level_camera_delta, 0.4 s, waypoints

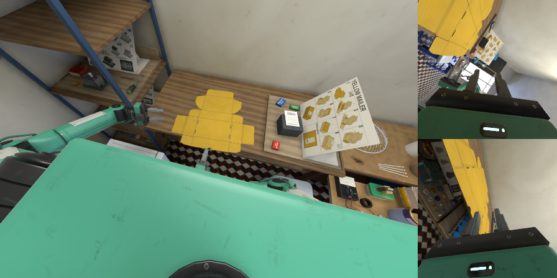R -14 710 297, 27 10 96, 5 -99 9, 34. L -251 585 464, 99 13 6, 10 -91 40, 37. Base. Head 15 61. Camera 777, 0 88 48, 100 0 0

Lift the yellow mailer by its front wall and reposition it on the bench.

R509513503503498500500 L501500500500500500501 B500500500 E500500
